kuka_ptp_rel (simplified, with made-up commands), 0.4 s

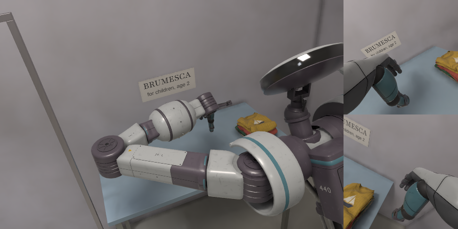R joints 71 97 -41 122 70 -46 45, 638 -481 266, 19 12 -98, 98 -9 18, 80, tips 21 8 153, 30 108 155, 5 108 154. L joints 120 51 -88 136 48 -74 83, 622 53 249, 14 -16 -98, -97 16 -17, 79, tips 21 -8 153, 30 -108 155, 5 -108 154. Torso joints 422. Base. Camera -385 609 1030, 80 -30 -53, -42 -90 -13

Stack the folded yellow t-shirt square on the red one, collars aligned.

END
